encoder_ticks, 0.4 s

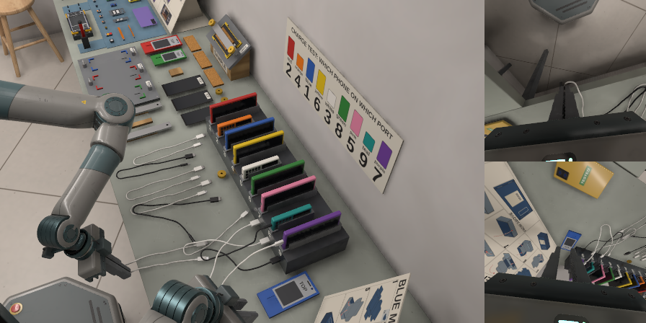R joints 97 81 -99 118 -103 58 -155, 593 -452 210, 51 14 -85, -26 96 0, 25. L joints 73 -10 -109 117 -132 96 -59, 371 -154 20, 38 -7 -92, 17 98 0, 2. Torso joints 742. Base. Camera 435 -801 1122, 26 60 -75, 92 -40 0
3156,2972,921,3386,879,2711,283,25,2878,1939,811,3385,548,3143,1375,2,742,0,0,2048

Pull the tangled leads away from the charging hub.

3156,2972,921,3386,880,2711,283,25,2843,1933,849,3390,627,3144,1369,0,742,0,0,2048
